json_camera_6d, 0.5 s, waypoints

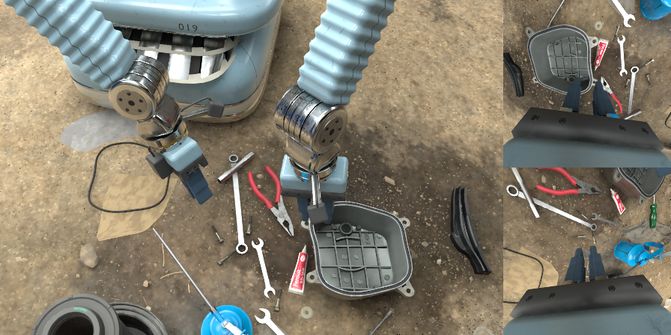R -90 42 809, 31 70 64, 58 39 -71, 13. L 109 74 771, 15 62 77, -97 -7 24, 26. Camera 844, 0 -55 -84
{"right": {"position": [-0.090, 0.042, 0.809], "rotation": [0.750, -0.596, 0.288, 0.582, 0.388, -0.715], "gripper": 0.013}, "left": {"position": [0.109, 0.074, 0.771], "rotation": [-0.201, 0.785, -0.586, -0.969, -0.070, 0.238], "gripper": 0.026}}

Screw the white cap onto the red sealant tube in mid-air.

{"right": {"position": [-0.121, -0.009, 0.810], "rotation": [0.139, -0.711, 0.689, 0.936, -0.132, -0.326], "gripper": 0.010}, "left": {"position": [0.062, 0.136, 0.780], "rotation": [-0.202, 0.896, -0.396, -0.930, -0.049, 0.363], "gripper": 0.026}}
